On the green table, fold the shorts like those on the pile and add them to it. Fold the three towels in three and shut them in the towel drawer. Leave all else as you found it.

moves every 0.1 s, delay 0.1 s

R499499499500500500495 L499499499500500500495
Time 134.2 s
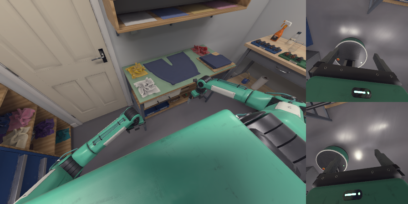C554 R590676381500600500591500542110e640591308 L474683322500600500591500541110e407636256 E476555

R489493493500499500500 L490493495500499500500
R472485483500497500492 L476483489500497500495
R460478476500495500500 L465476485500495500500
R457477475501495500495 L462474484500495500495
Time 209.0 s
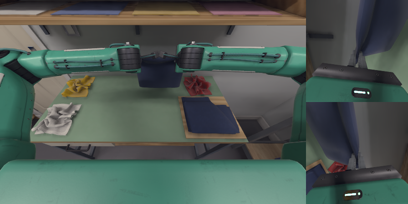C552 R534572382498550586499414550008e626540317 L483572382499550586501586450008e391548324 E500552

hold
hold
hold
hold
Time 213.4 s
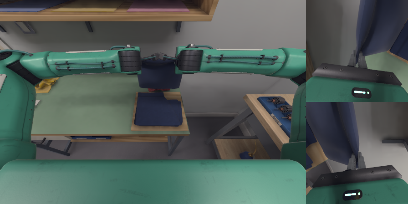C552 R534575382498550586499414550008e626542317 L483575381499550586501586450008e391549324 E500552

R500514494 L499514494
R501513491499500500500 L499513491499499500500
R501513487 L499512486
R501512484499501500500 L500512484499500501500
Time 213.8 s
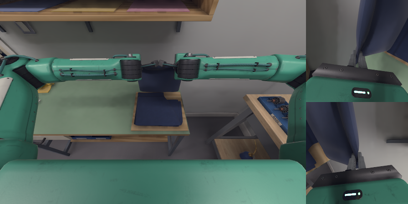C552 R534582380498551586499414551008e626546317 L483582379499551586501586449008e391553324 E500552

R500513482499501500500 L499513482499500501500
R500514482498500500500e500504500 L499513481498500500500
R500514482497500500500 L499514481498500500500
R500515480497500500500 L499515480497500500500e501505500
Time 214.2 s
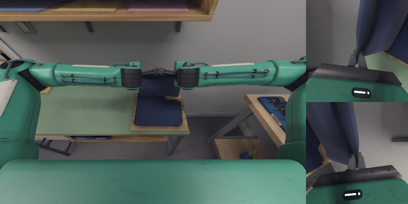C552 R534588373498553585499415553008e626548318 L483588373499553585501585447008e391556324 E500552

R500517479497500500500 L499517479497500500500
R501517478497500500500 L500516479497500500500
R500516478496500500500e498505501 L499517477496500500500
R500518477496501500500 L499518477496500500500
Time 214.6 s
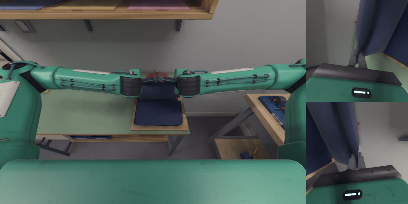C552 R533594365498557582499418557008e627551317 L483594364499557582501582443008e391558324 E500552

R500518477496500499500 L499518477497500500500
R500520478496500499500 L499519478497500500500
R500518479496500500500 L500519479496500500500
R500519479496500500500 L499520479496499500500
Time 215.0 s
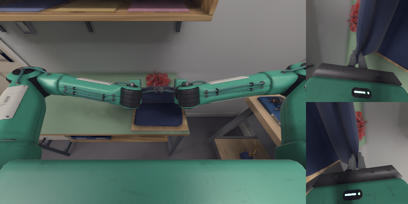C552 R534603356499561579499421561008e626555318 L483603355499561579501579439008e392564324 E500552

R500520479496500500500 L499520478496499500500
R500520479496500500500 L499520479496500501500
R499520480496500500500e495509502 L499520480496500501500
R499521480496500500500 L499520479496500500500
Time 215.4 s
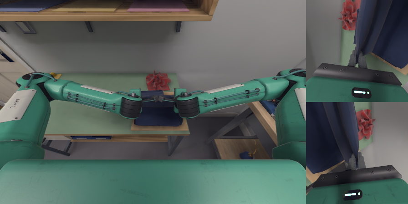C552 R534611348498566575499425566008e625561319 L483611347499566575501575434008e393570324 E500552

R500520481496500500500 L499520480496500500500
R500519481496500499500 L499520481496500500500
R500517483496500500500 L500518482496500500500
R500518483496500500500 L499518483496500500500e502510498
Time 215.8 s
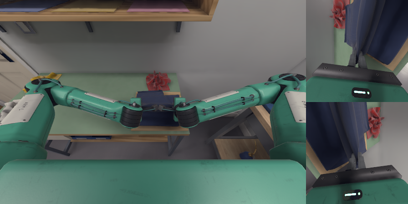C552 R533620340498570572499428570008e623566319 L483620339499570571501571430008e394576323 E500552

R500517484497500500500 L499517484497500500500e502510498
R500517484497500500500 L499517485497500500500e502509498
R500516485497500500500 L499517485497500500500e502511497
R500516485497500499500 L499516485497500500500
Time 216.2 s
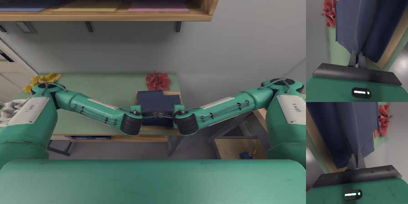C552 R533628333498573568499432573008e623572319 L483628332499573568502568427008e395581323 E500552

R500515487497500500500 L499515486497500500500
R500515487497500500500 L499515487497500500500
R500509492 L500509492
hold
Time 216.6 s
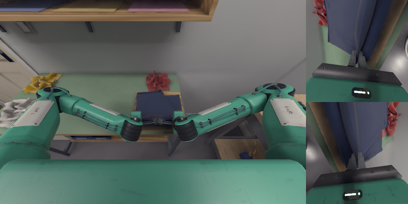C552 R533635328498576565498435576008e622577319 L483634327499576565502565424009e396586321 E500552

L499502500
hold
hold
R500502494496500500500 L500501496497500500500
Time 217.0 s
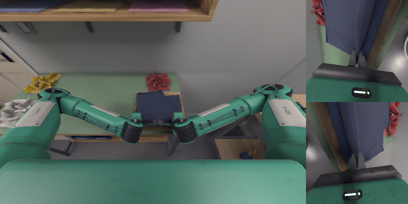C552 R533635327498576565498435576008e621577319 L483636326499576565502565424009e396587321 E500552

R499503491493500500503 L499501494494500500503
R499502493493500500500 L499500496494500500500
R499499498495500500510 L499499498496500500511
R500497501497500500500 L500498501497500500500
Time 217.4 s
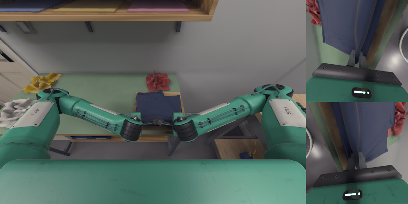C552 R533636325499581559498441581021e621577318 L483636325499580560502560420020e395586321 E500552

R500496503497500500511 L500498502496500500511
R500496503497500500500 L500497503496500500500
R500497501496500500500 L500498500496500500500
R499498497494500500500e501492501 L500498497495500500500
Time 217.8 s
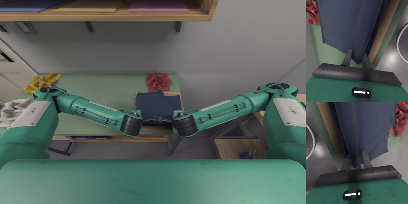C552 R533635326499583555498445583033e622575318 L483635326499584555502555417033e394585321 E500552

R499498492492500500500 L500499492492500500500
R499498486491500500500 L499499487491500500500
R500499482491500500500 L499499482491500500500
R499499481491500500500 L500498481491500500500
